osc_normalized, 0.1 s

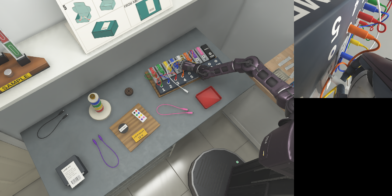R 621 -455 72, 55 -75 -38, 81 59 0, 1, tips 15 28 90, 16 46 93, 6 38 52, -9 36 47, -19 36 43. Base. Camera 480 380 1261, 19 -38 -91, -91 -42 -2

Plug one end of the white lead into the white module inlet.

[-0.004, 0.004, -0.003, 0.000, 0.000, 0.000, 1.00, 0.000, 0.000, 0.000, 0.000, 0.000, 0.000, 0.000, 0.000, 0.000, 0.000, 0.000, 0.000, 0.000, 0.000, 0.000, 0.000, 0.000, 0.000]
